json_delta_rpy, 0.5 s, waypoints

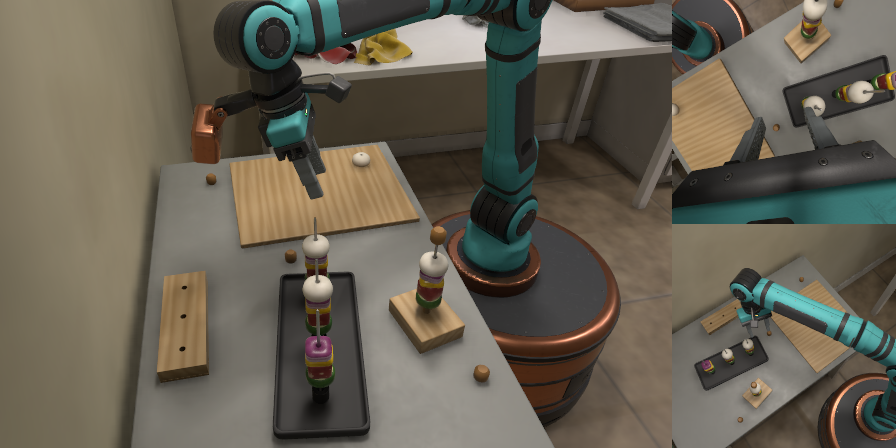R 491 489 221, -32 -2 -95, -6 100 0, 55. Camera 397 1142 660, 8 -78 -63, -100 -9 0

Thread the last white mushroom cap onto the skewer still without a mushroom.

{"arm": {"position": {"x": -22.6, "y": -197.9, "z": -77.4}, "rotation": {"roll": 0.0, "pitch": -0.4, "yaw": 0.0}, "grip": 0.52}}
